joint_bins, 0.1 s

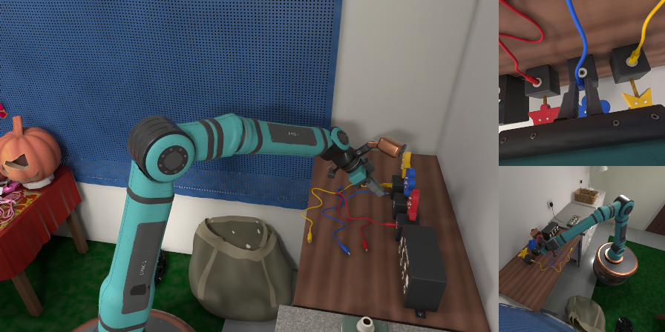R joints -20 15 98 -50 43 77, 893 177 87, 64 -31 -70, 43 90 0, 12. Base. Camera 287 -709 873, 18 81 -56, 97 -23 -3

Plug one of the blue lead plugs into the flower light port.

128 129 129 126 126 130 0 128 128 128
